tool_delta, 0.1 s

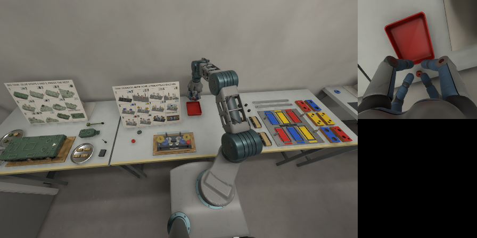R 118 673 689, 0 100 -1, -52 1 86, 31, tips 0 -25 157, 25 0 157, 0 25 157, -26 0 157. Base. Camera 755, 0 82 58, 100 0 0

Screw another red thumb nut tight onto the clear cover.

R472536509499499470501t500501500i500500500r500500500 B500500500
